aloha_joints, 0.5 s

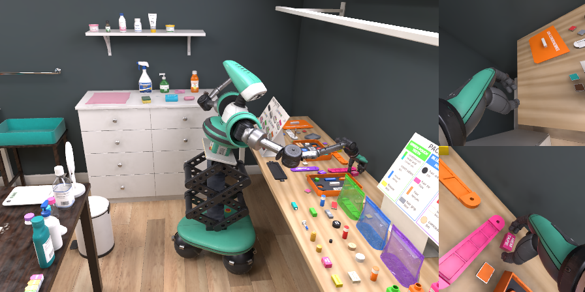R joints 86 47 -60 66 71 -61 0, 720 -319 23, -1 0 -100, 97 26 -1, 57, tips 15 11 125, 24 82 125, 6 83 126, -10 40 66, -21 39 60. L joints 129 128 -73 119 87 -91 11, 299 564 206, 1 0 -100, -92 -39 -1, 22, tips 15 -29 125, 24 -65 126, 7 -66 125, -10 -40 66, -21 -39 59. Torso joints 128. Base. Camera -271 -1919 953, 12 90 -42, 99 -12 2
[2.259, 2.227, -1.268, 2.083, 1.517, -1.589, 0.196, 0.23, 0.015, -0.029, 0.125, 0.024, -0.065, 0.126, 0.007, -0.066, 0.125, -0.010, -0.040, 0.066, -0.021, -0.039, 0.059, 1.500, 0.813, -1.043, 1.154, 1.246, -1.064, -0.007, 0.59, 0.015, 0.011, 0.125, 0.024, 0.082, 0.125, 0.006, 0.083, 0.126, -0.010, 0.040, 0.066, -0.021, 0.039, 0.060, 0.128, 0.000, 0.000, 0.000]

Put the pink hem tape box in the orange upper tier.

[2.259, 2.227, -1.268, 2.083, 1.517, -1.589, 0.196, 0.23, 0.015, -0.029, 0.125, 0.024, -0.066, 0.126, 0.007, -0.066, 0.125, -0.010, -0.040, 0.066, -0.021, -0.039, 0.058, 1.499, 0.813, -1.043, 1.154, 1.246, -1.064, -0.007, 0.33, 0.015, 0.026, 0.125, 0.024, 0.072, 0.125, 0.006, 0.072, 0.126, -0.010, 0.040, 0.066, -0.021, 0.039, 0.060, 0.128, 0.000, 0.000, 0.000]
